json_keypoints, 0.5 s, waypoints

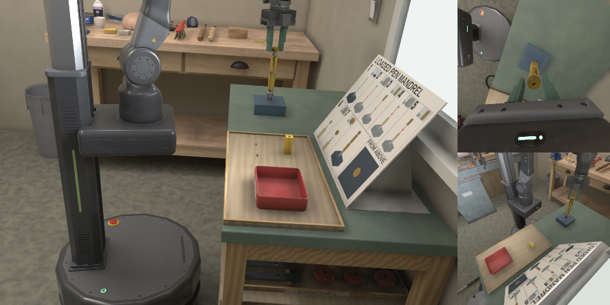R 506 24 1066, 0 0 -100, 93 36 0, 37. Camera 109 -1314 1346, 17 88 -44, 98 -16 6
{"arm": {"points": [506.0, 23.7, 1185.5, 479.1, 13.4, 1065.6, 532.5, 34.2, 1065.5]}}

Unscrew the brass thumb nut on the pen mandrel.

{"arm": {"points": [507.0, 25.3, 1186.0, 484.0, 42.6, 1066.0, 528.7, 6.6, 1066.0]}}
